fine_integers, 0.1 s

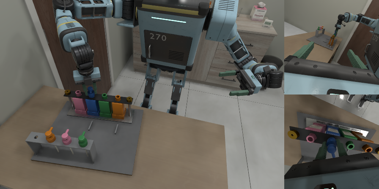R 492 -276 961, 0 0 -100, -57 82 0, 31. L 331 323 1052, 38 -92 -7, -92 -39 8, 110. Base. Camera 1041 139 1560, -70 -20 -69, -30 95 3
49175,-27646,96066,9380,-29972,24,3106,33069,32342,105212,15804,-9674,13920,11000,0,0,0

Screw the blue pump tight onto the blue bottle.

49172,-27632,96079,4484,-31166,51,2230,33069,32340,105209,15804,-9673,13920,11000,-12,-21,0
